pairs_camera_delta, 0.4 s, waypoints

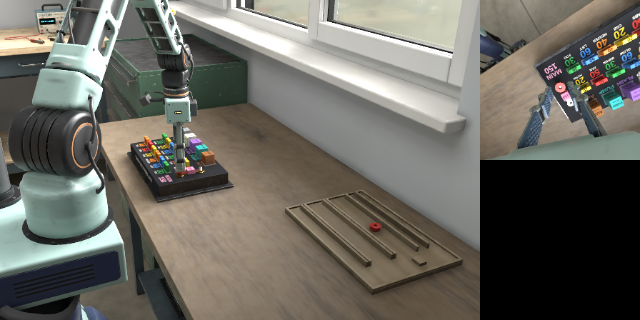R -162 1 1333, 0 91 42, -18 -41 89, 38. Base. Camera 645, 0 -91 -41

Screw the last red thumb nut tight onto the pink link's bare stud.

position x=+134 y=+8 z=-64 rotation rx=-0.3 ry=-2.5 rz=-1.0 | base forward=+0 left=+0 turn_left=+0.0
